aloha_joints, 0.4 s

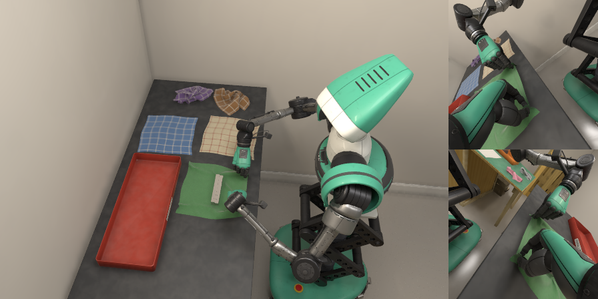R joints 37 42 -42 111 78 -77 -44, 400 -82 877, 0 0 -100, 0 100 0, 0, tips 16 41 122, 16 55 124, 7 44 63, -10 43 56, -22 42 51. L joints 26 33 -25 111 71 -89 -50, 400 105 877, -1 0 -100, 0 100 0, 0, tips 16 -41 123, 17 -56 124, 7 -45 63, -10 -43 56, -22 -42 51. Torso joints 276. Base. Camera 352 1015 2229, 9 -67 -74, -99 -12 0
[0.446, 0.579, -0.436, 1.940, 1.241, -1.558, -0.864, 0.00, 0.016, -0.041, 0.123, 0.017, -0.056, 0.124, 0.007, -0.045, 0.063, -0.010, -0.043, 0.056, -0.022, -0.042, 0.051, 0.637, 0.736, -0.725, 1.941, 1.365, -1.339, -0.765, 0.00, 0.016, 0.041, 0.122, 0.016, 0.055, 0.124, 0.007, 0.044, 0.063, -0.010, 0.043, 0.056, -0.022, 0.042, 0.051, 0.276, 0.000, 0.000, 0.000]

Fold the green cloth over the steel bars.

[0.562, 0.544, -0.440, 1.870, 1.279, -1.627, -0.837, 0.00, 0.016, -0.051, 0.120, 0.018, -0.046, 0.120, 0.007, -0.045, 0.063, -0.011, -0.043, 0.056, -0.022, -0.042, 0.051, 0.728, 0.693, -0.711, 1.875, 1.414, -1.415, -0.754, 0.00, 0.017, 0.050, 0.119, 0.018, 0.046, 0.120, 0.007, 0.045, 0.063, -0.010, 0.043, 0.056, -0.021, 0.041, 0.052, 0.276, 0.000, 0.000, 0.000]
